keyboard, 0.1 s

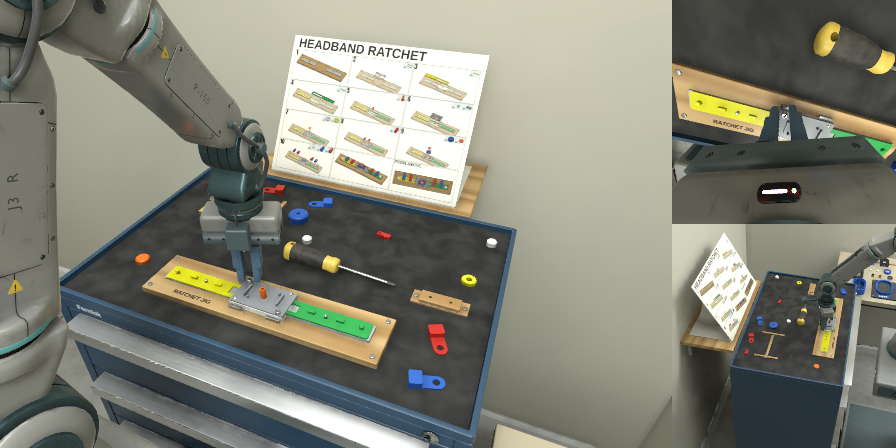R -137 499 586, 0 100 0, 100 0 -2, 14. Base. Camera 538, 0 57 82, 100 0 0

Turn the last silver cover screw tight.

> a1 s1 q13
